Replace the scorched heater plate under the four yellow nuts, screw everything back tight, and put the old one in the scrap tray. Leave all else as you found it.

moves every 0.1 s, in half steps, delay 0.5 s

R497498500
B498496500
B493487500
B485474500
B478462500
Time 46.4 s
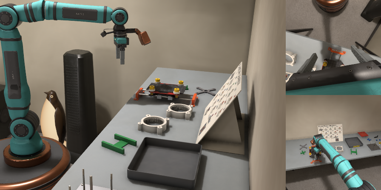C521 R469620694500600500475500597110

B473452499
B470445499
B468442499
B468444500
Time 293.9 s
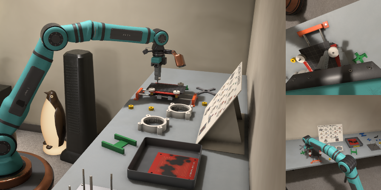C521 R520650712500600500535500594031

R499512499
hold
hold
hold
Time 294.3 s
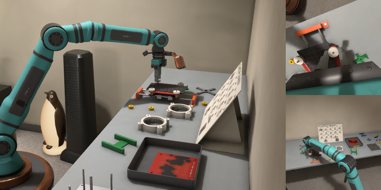C521 R520652712500600500535500594031

R499498499500498500515
hold
hold
hold
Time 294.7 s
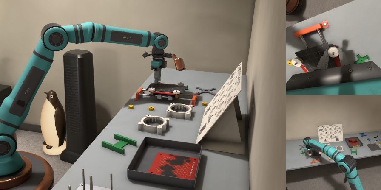C521 R520654712500600500535500594031

R497486497501490499500
R496466496501468499500
R486450479500438500494
R469446453500408500500
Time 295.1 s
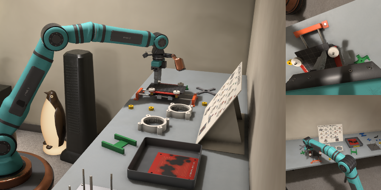C521 R520654712500600500534500594046

R451458423500386500500
R435474399500376500500
R426488388500372500500
R425496384500374500500
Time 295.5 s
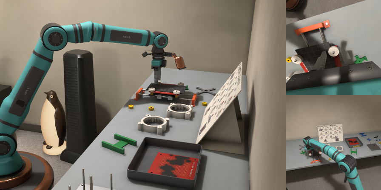C521 R520652712500600500524500597045

R425498384500376500500
R426496385500378500500
R425498386499378501500
R425498386499378501500
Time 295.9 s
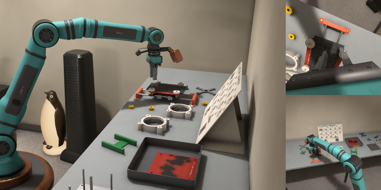C521 R512645699500600500461500592040

R425500386499378501500
R434516400499376501500
R446540419499376501500
R466570448499394501500
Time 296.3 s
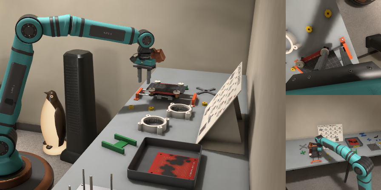C521 R499645680501600500409500542040

R482590473499420501500
R492588490499454501500
R497570500
R499540501500494500500
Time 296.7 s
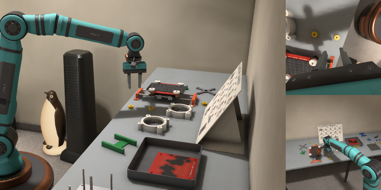C521 R487647661500600500404501471040

hold
hold
hold
hold
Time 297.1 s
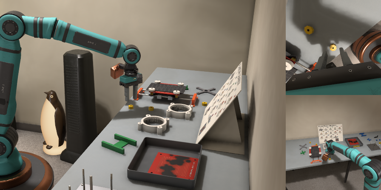C521 R484661656500600500427500432040

hold
R499498501
hold
hold
R499498501
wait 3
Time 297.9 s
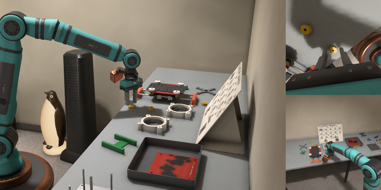C521 R484665657500600500428500431040

R497504500500498500500
R497510500500494500500
R497520500500492500500
R499526501500492500500
R499524501500494500500
R499518501
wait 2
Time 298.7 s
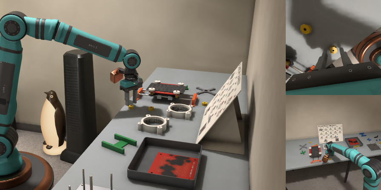C521 R484666657500600500428500430040

R499498499
R499498499500500500480
hold
hold
